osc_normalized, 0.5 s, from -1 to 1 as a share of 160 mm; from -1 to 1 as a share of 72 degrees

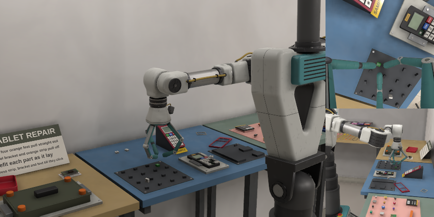R 529 40 14, 0 0 -100, -98 18 0, 23, tips 0 -17 167, 16 9 167, -15 9 167. Base. Camera -651 942 608, 76 -59 -26, -62 -79 -1

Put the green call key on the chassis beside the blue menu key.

[0.001, 0.016, -0.046, 0.000, -0.002, 0.025, 0.75, 0.000, -0.014, 0.018, 0.010, 0.011, 0.018, -0.017, 0.011, 0.018, 0.000, 0.000, 0.000]
